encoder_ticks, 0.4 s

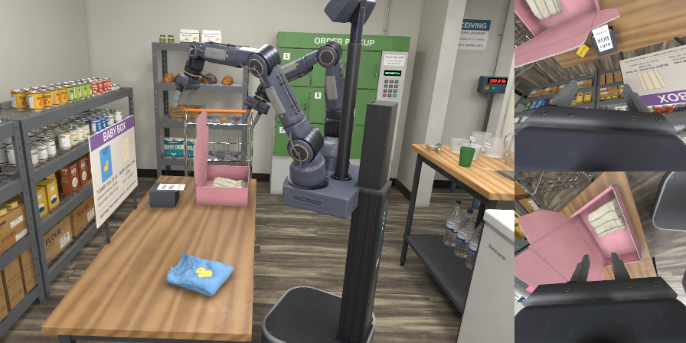R joints -77 36 -75 106 -143 -49 72, 463 -67 330, 32 25 -91, -94 -3 -34, 40. L joints -1 23 9 65 -29 73 15, 586 270 447, 37 4 -93, -11 99 0, 85. Torso joints 586. Base. Camera -451 1522 666, 45 -84 -30, -87 -48 4
1171,2460,1192,3252,419,1486,2867,40,2039,2313,2155,2793,1715,2882,2222,85,586,0,0,2048

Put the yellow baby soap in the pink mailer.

1171,2460,1191,3251,418,1485,2867,40,2038,2313,2155,2793,1715,2882,2223,85,586,7,122,1895
